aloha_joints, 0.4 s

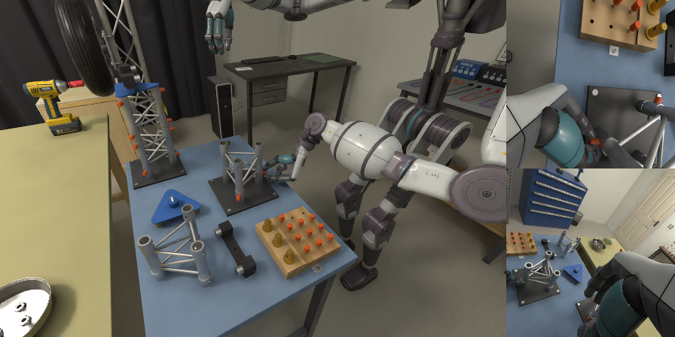R joints 36 74 -14 117 90 -70 -14, 562 -381 1136, 0 0 -100, 71 71 0, 44, tips 21 26 153, 34 90 154, 9 90 154. L joints 35 23 -76 109 -4 -77 -149, 501 -102 748, 76 -52 -39, 9 -50 86, 1, tips 21 -42 153, 24 -71 155, 9 -56 79. Torso joints 546. Base. Camera 797 528 1283, -29 -75 -60, -93 36 -1
[0.611, 0.403, -1.326, 1.898, -0.062, -1.349, -2.596, 0.01, 0.021, -0.042, 0.153, 0.024, -0.071, 0.155, 0.009, -0.056, 0.079, 0.622, 1.288, -0.246, 2.046, 1.566, -1.218, -0.246, 0.37, 0.021, 0.026, 0.153, 0.034, 0.090, 0.154, 0.009, 0.090, 0.154, 0.546, 0.000, 0.000, 0.000]

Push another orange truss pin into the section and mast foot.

[0.614, 0.404, -1.325, 1.894, -0.063, -1.342, -2.596, 0.00, 0.022, -0.050, 0.150, 0.025, -0.063, 0.153, 0.009, -0.056, 0.079, 0.624, 1.286, -0.248, 2.044, 1.565, -1.219, -0.246, 0.38, 0.021, 0.025, 0.153, 0.034, 0.091, 0.154, 0.009, 0.090, 0.154, 0.546, 0.000, 0.000, 0.000]
